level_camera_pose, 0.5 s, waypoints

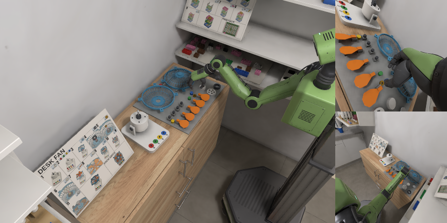R 181 1113 1202, 2 99 14, -100 1 6, 39, tips 15 19 125, 24 72 126, 7 74 125, -10 41 66. Base. Camera 2041, 1 74 67, 100 -1 0
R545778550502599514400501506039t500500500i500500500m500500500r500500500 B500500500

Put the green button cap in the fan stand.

R537794554501599514400500508017t501511498i500493498m500492498r500500499
